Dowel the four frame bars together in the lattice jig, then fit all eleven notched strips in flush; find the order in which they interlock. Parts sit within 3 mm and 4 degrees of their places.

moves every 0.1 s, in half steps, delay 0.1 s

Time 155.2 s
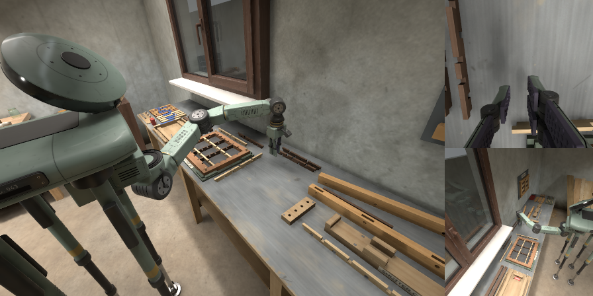C531 R553648470499600500417499445021e463595468

hold
R498500501
hold
hold
B504498500
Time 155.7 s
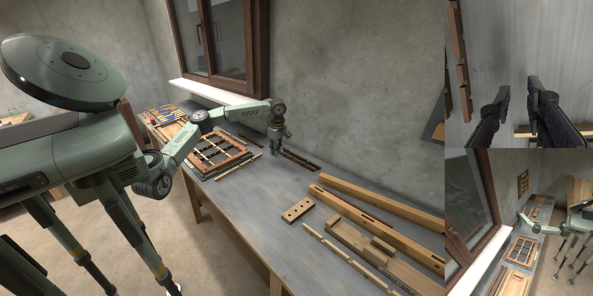C531 R553648470500600500417500445021e463595468

B516494500
B531489499
B542485499
B546484499
B543485499
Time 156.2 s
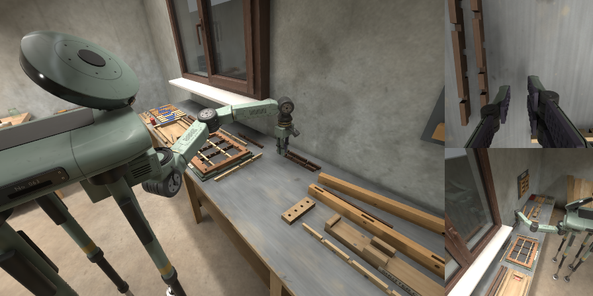C531 R567648473500600500416500445021e480595472

B531489499
B515494500
hold
hold
hold
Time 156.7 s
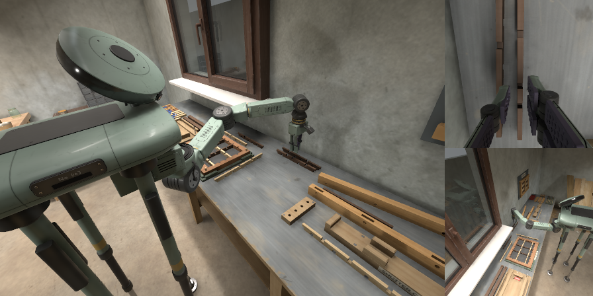C531 R579648475499600500416500445021e489595474

hold
hold
hold
R499518503
R499538506
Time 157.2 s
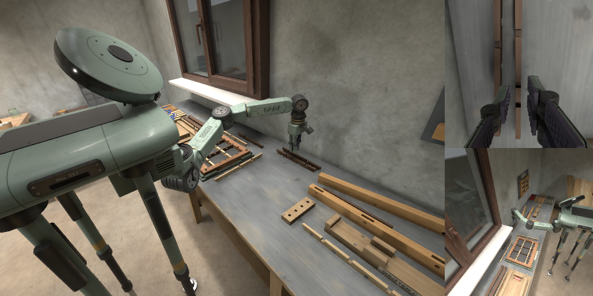C531 R579650475500600500416500445021e489595474

R498550504
R499550503
R500546500
R500538500
R500526500
